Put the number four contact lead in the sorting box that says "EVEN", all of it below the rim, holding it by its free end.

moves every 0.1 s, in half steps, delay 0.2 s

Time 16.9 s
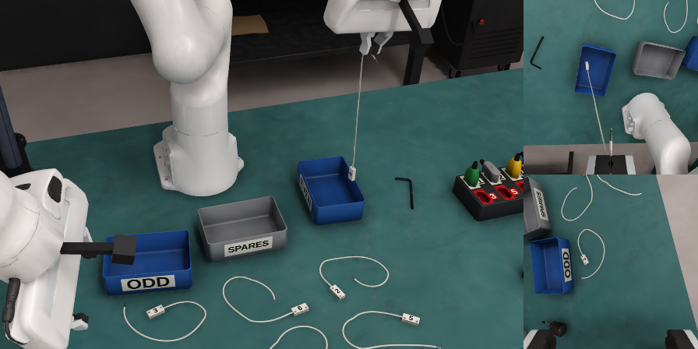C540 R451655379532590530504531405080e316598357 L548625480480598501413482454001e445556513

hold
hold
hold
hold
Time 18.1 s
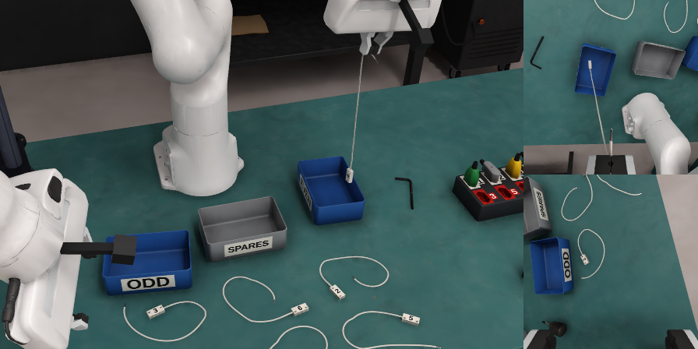C540 R451655379532590530504531405080e316598357 L548625480480598501413482454001e445556513

L497562499
L498562501e510496492
L497564509e508496491
L495558523
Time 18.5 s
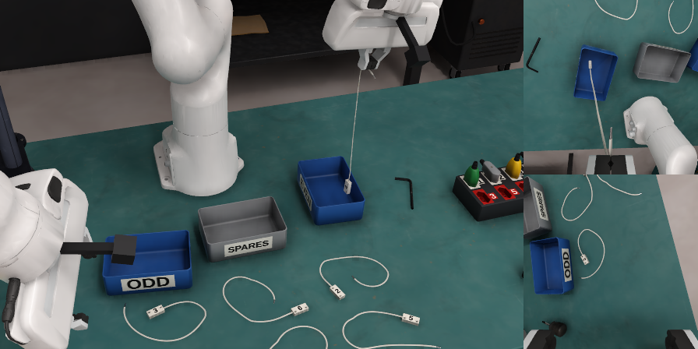C540 R451655379532590530504531405080e316598357 L548634480479598502413482454001e447556512

L489542550
L484526577500500500500
L482518590501498502500
L480516593503500501500
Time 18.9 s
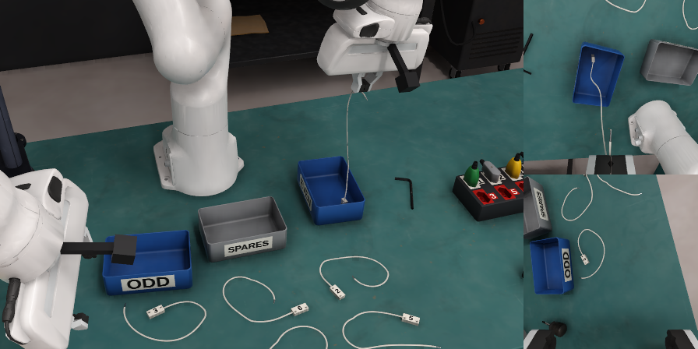C540 R451655379532590530504531405080e316598357 L547645484479598502413482454001e447555512

L481514595503500501500e476510491
L480514593503500501500e481508487
L480520580505500503500e492504488
L485528562505500503500
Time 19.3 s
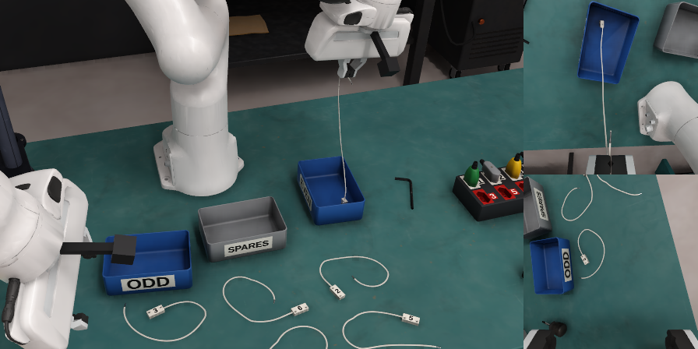C540 R451655379532590530504531405080e316598357 L543650506478598502413481454001e442558512

L490538527506500504500
L494544489508500504500
L497546465508500504500
L497542454
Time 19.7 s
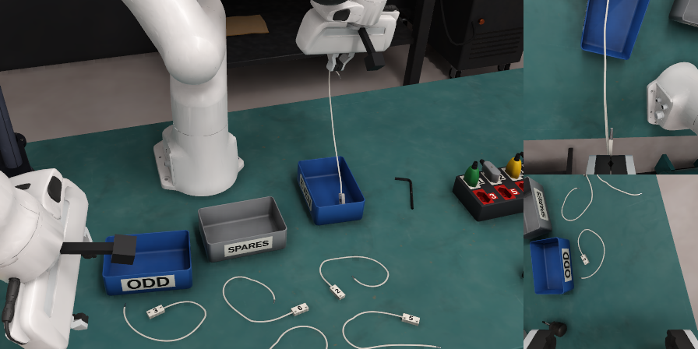C540 R451655379532590530504531405080e316598357 L540655519477597503413481454001e442557510

L495534447503502501500
L492530439503502501500
L494530437503500501500
L496530436
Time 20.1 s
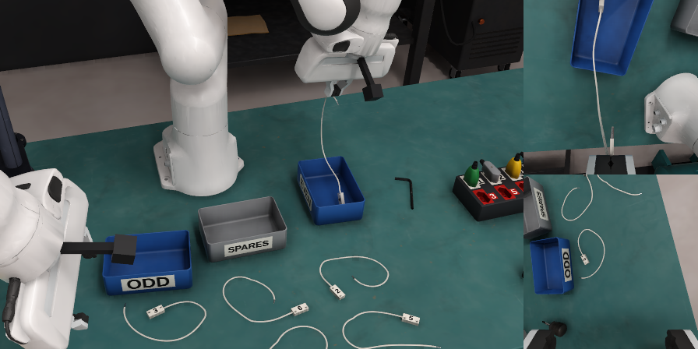C540 R451655379532590530504531405080e316598357 L539665509474596508414480453001e448555511

L498532437500500500500
L501536441500500500500
L504540444500500500500
L508542447
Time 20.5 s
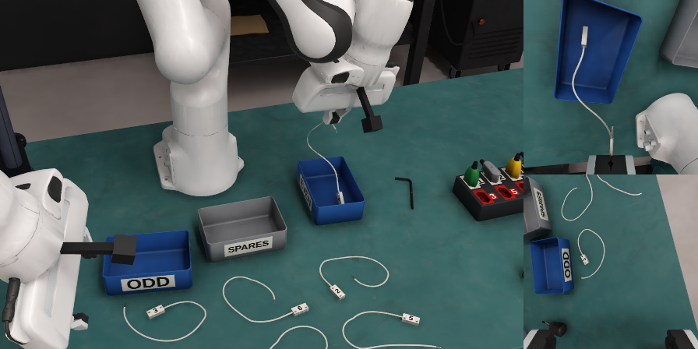C540 R451655379532590530503531405080e316598357 L538671497473596510414481453001e456553511

L509544451500500500500
L509548459
L511554471499500496500
L513558483
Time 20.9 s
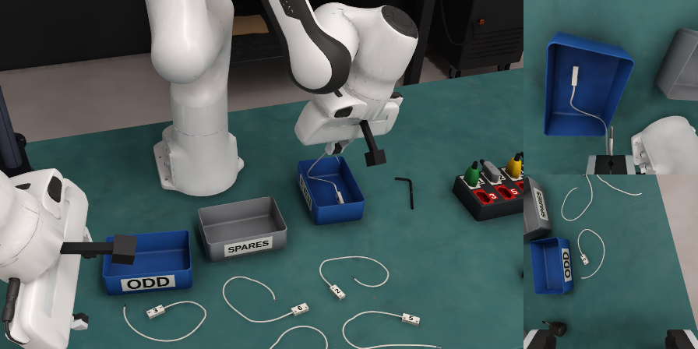C540 R451655379532590530503531405080e316598357 L539681484473596511414481453001e470551507

L515558493499502496500
L513556502498500494500
L512552511498500494500
L509550516498500494500
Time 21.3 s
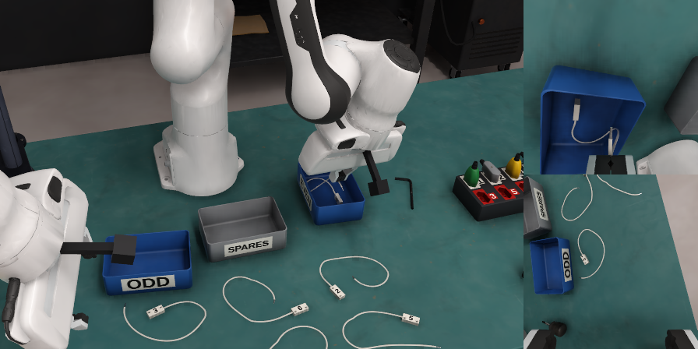C540 R451655379532590530503531405080e316598357 L541692480474596511414482453001e487552503

L506546517498500494500
L502542518498500494500
L499536517498500494500
L499532515499500496500
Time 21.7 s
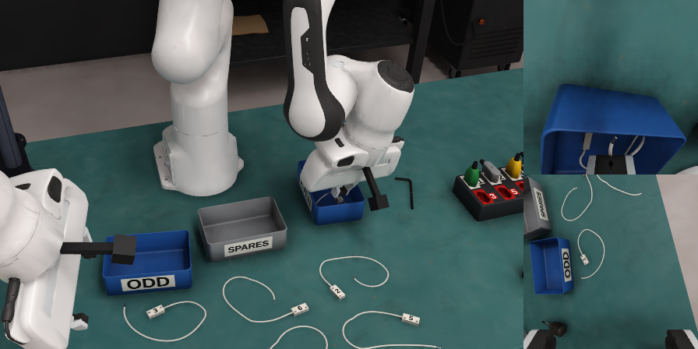C540 R451655379532590530503531405080e316598357 L543703482478597511413485453001e500556502

L499518509e523510507
L499506504499500498500
hold
hold
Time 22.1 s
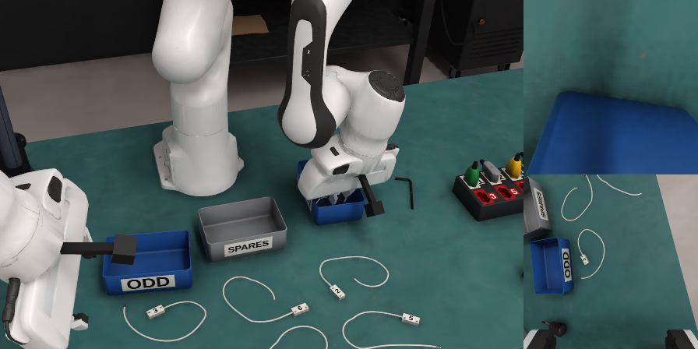C540 R451655379532590530504531405080e316598357 L543711485480598510412487453001e508559502

L500500500500500500515
hold
hold
hold
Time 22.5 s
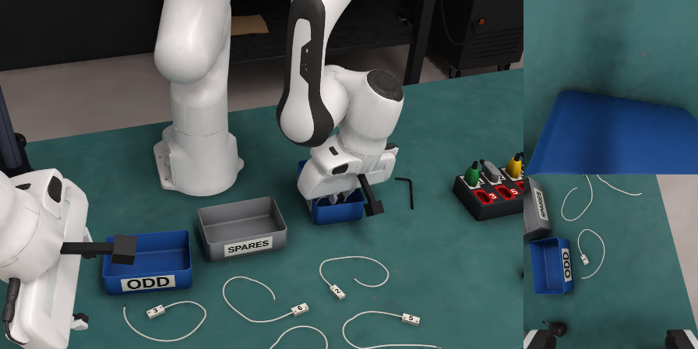C540 R451655379532590530504531405080e316598357 L543711486481598509412488453002e508559503

L500496500
L500480500
L500460500
L503448501
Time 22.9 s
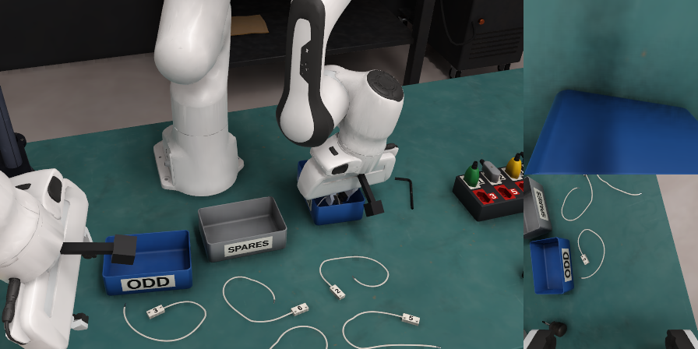C540 R451655379532590530504531405080e316598357 L543711486481598510412488454016e508559503

L504444501500500500510
L504434505
L504424507503500501514
L508424506
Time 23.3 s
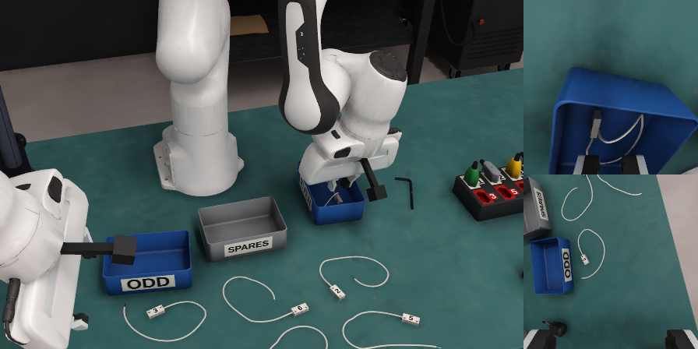C540 R451655379532590530504531405080e316598357 L543700486482598509412488453018e494554504

L508432506500500500504
L506446506
L504462505
L501482502
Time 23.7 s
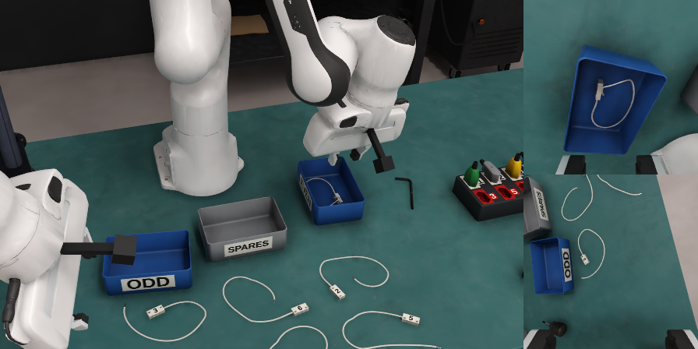C540 R451655379532590531504531405080e316598357 L545686487482598510412488453036e474551506

hold
hold
hold
hold
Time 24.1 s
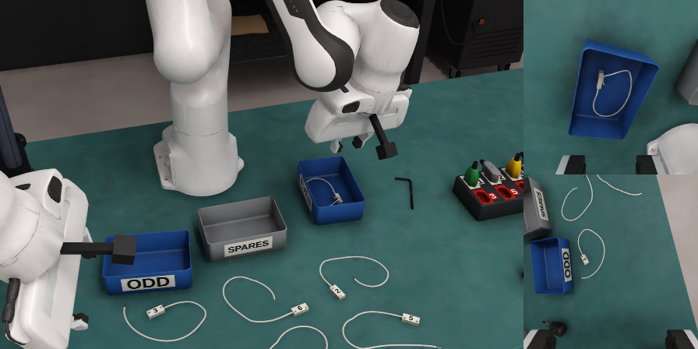C540 R451655379532590530504531405080e316598357 L545680488482598509412488453036e469551507

hold
hold
hold
hold
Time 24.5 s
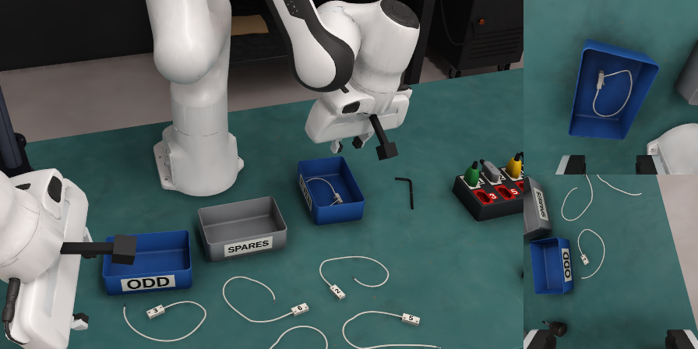C540 R451655379532590530504531405080e316598357 L545680488482598510412488453036e469551507

hold
hold
hold
hold
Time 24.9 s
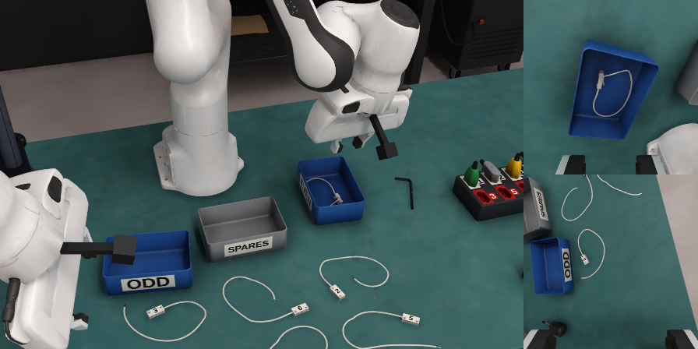C540 R451655379532590530504531405080e316598357 L545680488482598510412488453036e469551507

done
